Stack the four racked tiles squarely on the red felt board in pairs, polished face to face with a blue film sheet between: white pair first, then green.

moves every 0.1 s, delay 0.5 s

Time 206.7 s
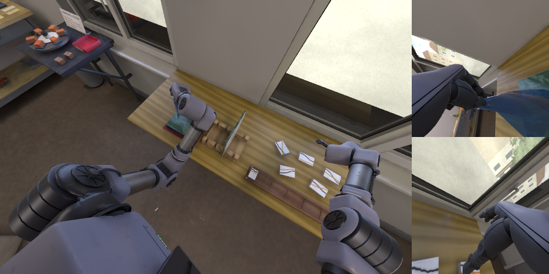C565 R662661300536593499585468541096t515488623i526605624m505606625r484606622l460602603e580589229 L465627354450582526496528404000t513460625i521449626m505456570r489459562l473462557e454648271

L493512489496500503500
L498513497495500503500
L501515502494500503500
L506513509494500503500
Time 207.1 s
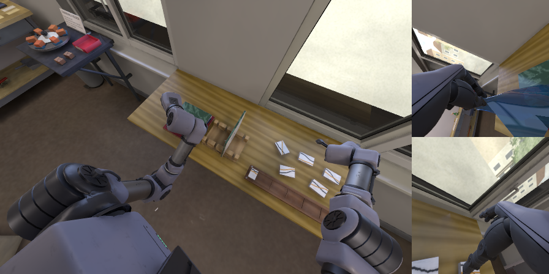C565 R662661300536593499585468541096t515488623i526605624m505606625r484606622l460602603e580589229 L458627342451583529497531405000t513460625i521449626m505456570r489459562l473462557e449651259

L509512515494500503500
L512509520494500503500
L514507522494500503500
L515507524495500504500
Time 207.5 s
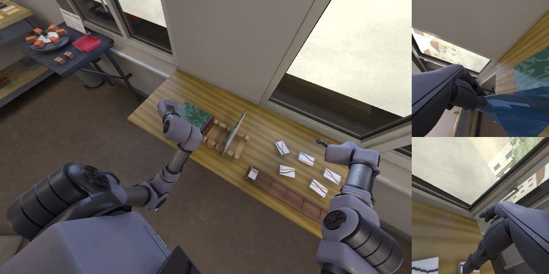C565 R662661300536593499585468541096t515488623i526605624m505606625r484606622l460602603e580589229 L455632337449582525496527404000t513460625i521449626m505456570r489459562l473462557e446652252

L515509524495500503500
L515510524495500503500
L515511525495500503500
L516513525494501503500
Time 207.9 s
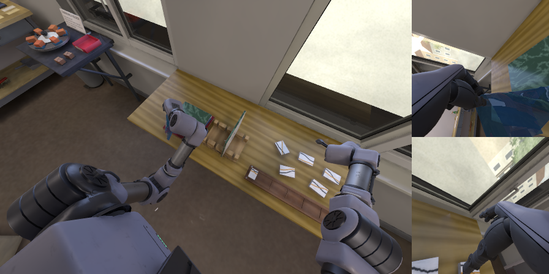C565 R662661300536593499585468541096t515488623i526605624m505606625r484606622l460602603e579589229 L458637342445582518495518402000t513460625i521449626m505456570r489459562l473462557e447651259

L516514524495501503500
L515514523495500503500
L513515521495500502500
L512514519496500502500
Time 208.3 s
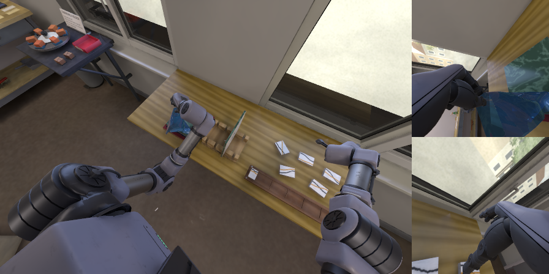C565 R662661300536593499585468541096t515488623i526605624m505606625r484606622l460602603e579589229 L464641351441580511495510401000t513460625i521449626m505456570r489459562l473462557e452649269

L509513515497500502500
L507509511498501501500
L504506507499501500500
L502503504
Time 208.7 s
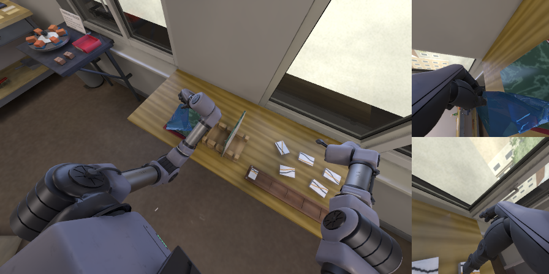C565 R662661300536593499585468541096t515488623i526605624m505606625r484606622l460602603e579589229 L470646361437578505495502400000t513460625i521449626m505456570r489459562l473462557e457645277

L501501501500500500500
hold
hold
hold
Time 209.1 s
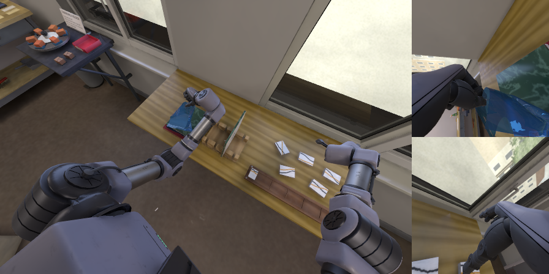C565 R662661300536593499585468541096t515488623i526605624m505606625r484606622l460602603e579589229 L474651368435576501495496400000t513459625i521449626m505456570r489459562l473462557e461642282

hold
hold
hold
hold
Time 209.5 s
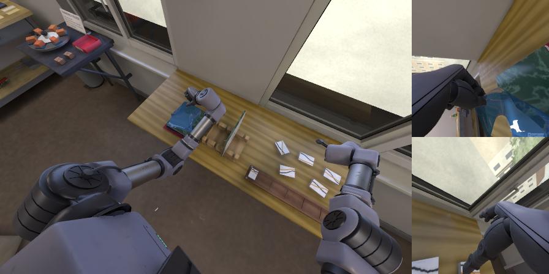C565 R662661300536593499585468541096t515488623i526605624m505606625r484606622l460602603e579589229 L475652369435576501494496400000t513459625i521449626m505456570r489459562l473462557e461641283

hold
hold
hold
hold
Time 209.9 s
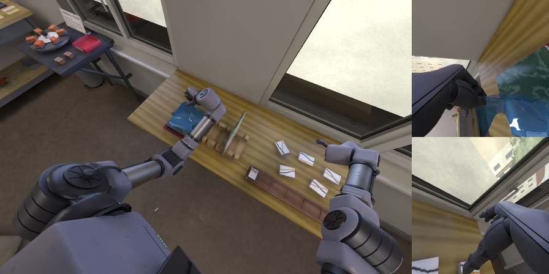C565 R662661300536593499585468541096t515488623i526605624m505606625r484606622l460602603e579589229 L475652369435576501494496400000t513459625i521449626m505456570r489459562l473462557e461641283

hold
hold
hold
hold
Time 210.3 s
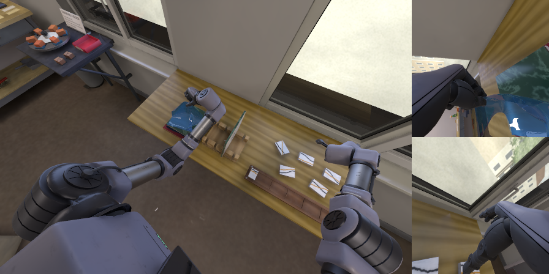C565 R662661300536593499585468541096t515488623i526605624m505606625r484606622l460602603e579589229 L475652369435576501494496400000t513459625i521449626m505456570r489459562l473462557e461641283

hold
hold
hold
hold
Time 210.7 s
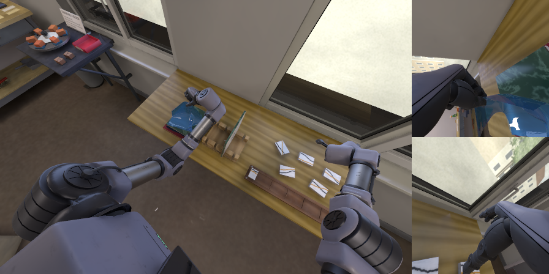C565 R662661300536593499585468541096t515488623i526605624m505606625r484606622l460602603e579589229 L475652369435576501494496400000t513459625i521449626m505456570r489459562l473462557e461641283

hold
hold
L501502501
L503505503499500501500
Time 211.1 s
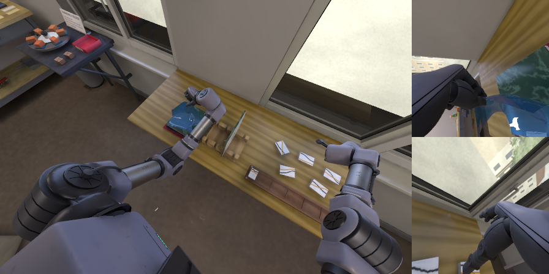C565 R662661300536593499585468541096t515488623i526605624m505606625r484606622l460602603e579589229 L475652369435576501494496400000t513459625i521449626m505456570r489459562l473462557e461641283

L505508506498501501500
L507511509497501501500
L509514511497501502500
L510516512497501502500
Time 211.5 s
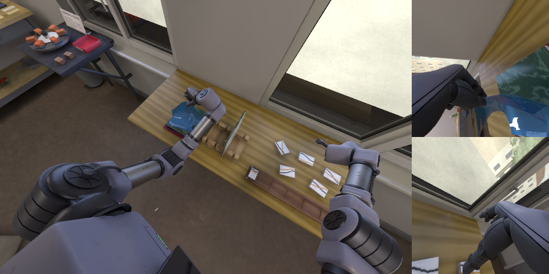C565 R662661300536593499585468541096t515488623i526605624m505606625r484606622l460602603e579589229 L475652369435576501494496400000t513459625i521449626m505456570r489459562l473462557e461641283

L511518512497502502500
L510518511497502502500
L509518510497501502500
L509517510497500501500
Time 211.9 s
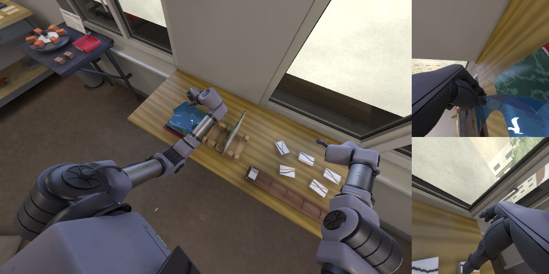C565 R662661300536593499585468541096t515488623i526605624m505606625r484606622l460602603e579589229 L477656371434575499494493400000t513459625i521449626m505456570r489459562l473462557e463640284

L508516509497500501500
L507514507497500501500
L505511505
L504507504
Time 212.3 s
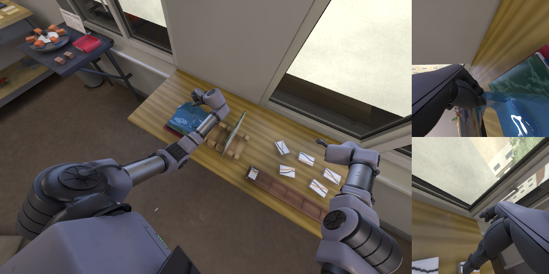C565 R662661300536593499585468541096t515488623i526605624m505606625r484606622l460602603e579589229 L481663376431572497492488401000t513459625i521449626m505456570r489459562l473462557e467637288

L502504502500501500500
hold
hold
hold
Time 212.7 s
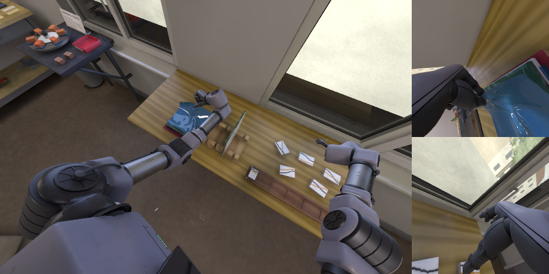C565 R662661300536593499585468541096t515488623i526605624m505606625r484606622l460602603e579589229 L484669379429570493493483402000t513459625i521449626m505456570r489459562l473462557e471632292

hold
hold
hold
L500502501500499500500
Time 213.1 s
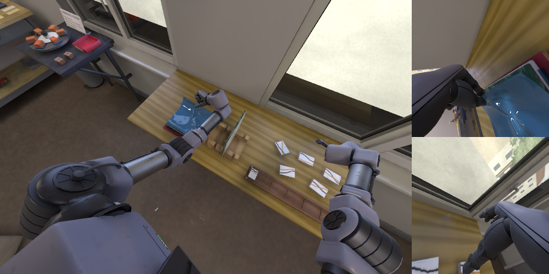C565 R662661300536593499585468541096t515488623i526605624m505606625r484606622l460602603e579589229 L485671380429570494492483402000t513459625i521449626m505456570r489459562l473462557e472631293

L501505502
L502509503
L502512504500499500500
L501513503
L501513503500499500500
L499512501500499500500
L499511499500499500500
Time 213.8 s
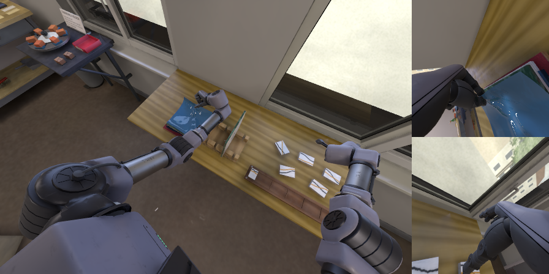C565 R662661300536593499585468541096t515488623i526605624m505606625r484606622l460602603e579589229 L485672381429570493493483402000t513459625i521449626m505456570r489459562l473462557e472631293

L499508499
L499507499
hold
L499502499
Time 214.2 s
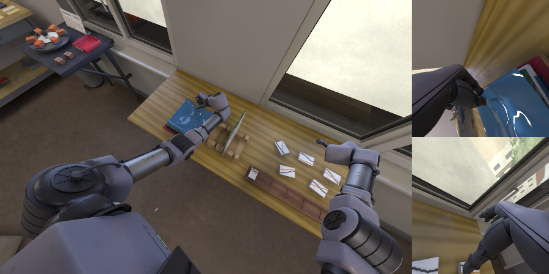C565 R662661300536593499585468541096t515488623i526605624m505606625r484606622l460602603e579589229 L485678382429570492494483402000t513459625i521449626m505456570r489459562l473462557e474629295

hold
hold
hold
hold
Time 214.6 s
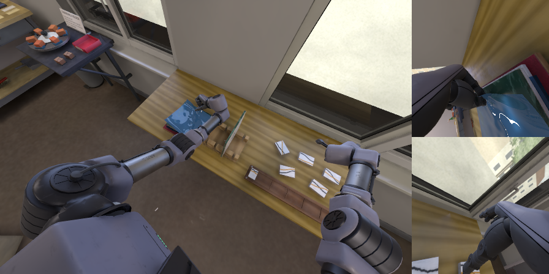C565 R662661300536593499585468541096t515488623i526605624m505606625r484606622l460602603e579589229 L485681381429570491495483402000t513459625i521449626m505456570r489459562l473462557e474628295

hold
L500499501501500499500t502494499i499504499
L500498502502500499500t502503500i500495501m500500501r500500502l500501501
L499498502503501498500t502514499i501485500m500500503r500501503l500501502
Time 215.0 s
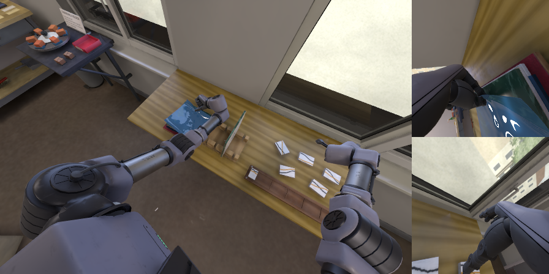C565 R662661300536593499585468541096t515488623i526605624m505606625r484606622l460602603e579589229 L485681381429570491495483402000t513459625i521449626m505456570r489459562l473462557e474629295

L499498502504502497500t502518499i502481500m500500504r500501504l500501503
L499497502505502497500i501485499l500500502
L499496502506501497500m500500501r500500501
L499497502506501497500t500503500
L498498502506500497500
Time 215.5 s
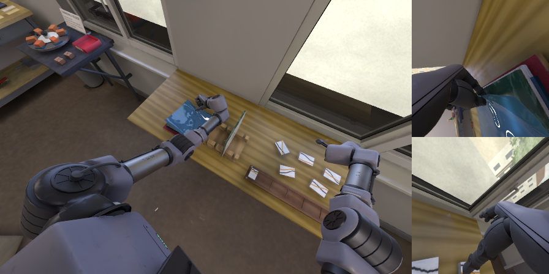C565 R662661300536593499585468541096t515488623i526605624m505606625r484606622l460602603e579589229 L485681382430571493495485401000t514460625i521446626m505456571r489459563l473462557e474629295

L499498502505500497500
L500498502505500496500
L500498502505500496500
L499497502506500497500
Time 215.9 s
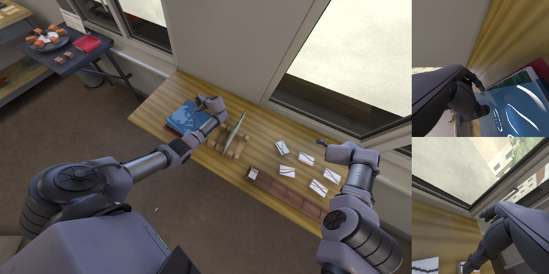C565 R662661300536593499585468541096t515488623i526605624m505606625r484606622l460602603e579589229 L485679383433575500492492401019t515477624i523429626m505456574r489460566l473462560e471632292

L499493503506500497500
L499489502507500496500t500501500i500499500
L498481497507500493500t500505500i500495500
L494476490507500491500t500508500i501493500
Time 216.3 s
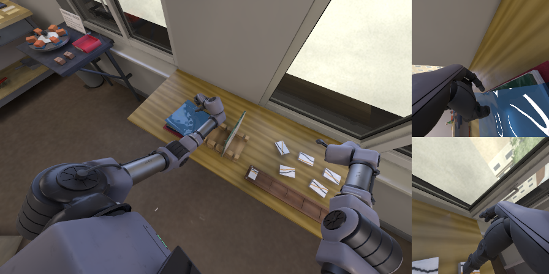C565 R662661300536593499585468541096t515488623i526605624m505606625r484606622l460602603e580589229 L485679384437578506491500400020t515478625i523429625m505456574r489460566l473462560e468635290

L488472479506499488500
L483471470504499485500
L479470464503500483500i500499500
L478472463502500483500
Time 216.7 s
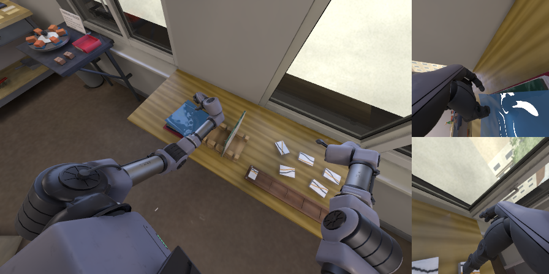C565 R662661300536593499585468541096t515488623i526605624m505606625r484606622l460602603e580589229 L484675385442580513492510401021t515478625i523428626m505456574r489460566l473462560e465637288

L478472462502499483500
L480474464502499484500
L485480473501499488500
L490487482500500492500
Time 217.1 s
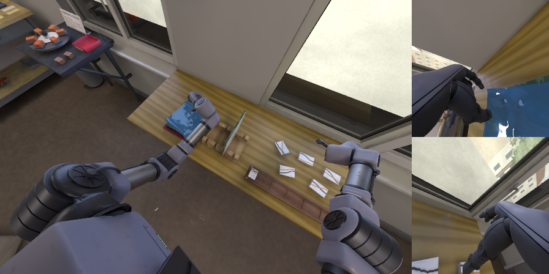C565 R662661300536593499585468541096t515488623i526605624m505606625r484606622l460602603e579589229 L480664376458589519495519402031t515485625i523422626m505456574r489460566l473462560e455644280

L496493492500500496500
hold
L500500500
hold
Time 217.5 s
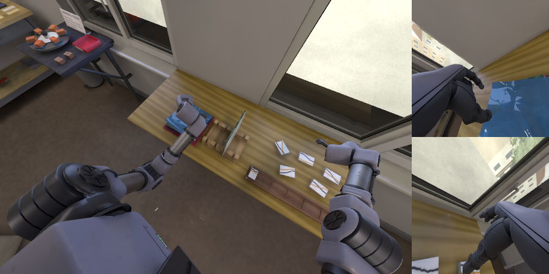C565 R662661300536593499585468541096t515488623i526605624m505606625r484606622l460602603e580589229 L472653361480595523501524403032t515486625i523422626m505456574r489460566l473462560e439650270

hold
hold
hold
L499500500
hold
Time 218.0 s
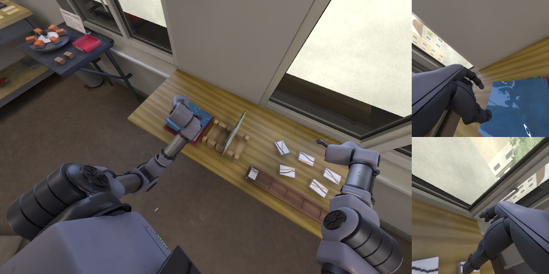C565 R662661300536593499585468541096t515488623i526605624m505606625r484606622l460602603e580589229 L470650357485596523502524403032t515486625i523422626m505456574r489460566l473462560e434650268

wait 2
L500502502499502500500t500501500i500498500
L500505504498505499500t500505500i500495500
L499510506496508499500t500508500i501492500
L498515508495512498500t500509500i501492500
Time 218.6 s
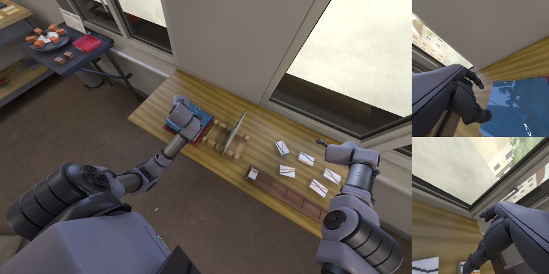C565 R662661300536593499585468541096t515488623i526605624m505606625r484606622l460602603e579589229 L470650357485596523502524403032t515486625i523422626m505456574r489460566l473462560e433650268

L499520510493515498500
L498524510492516498500t500503500
L499526509492517498500
L499527509492517497500
L499526509492517497500
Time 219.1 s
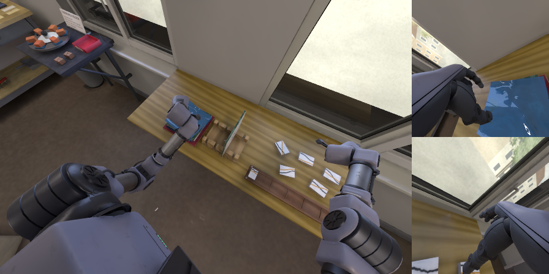C565 R662661300536593499585468541096t515488623i526605624m505606625r484606622l460602603e579589229 L470652359487597521496521402038t515490625i524417626m505456574r489460566l473462560e429649270

L499526508493516497500
L499526506494514497500
L499525504495511498500
L500522503497508499500
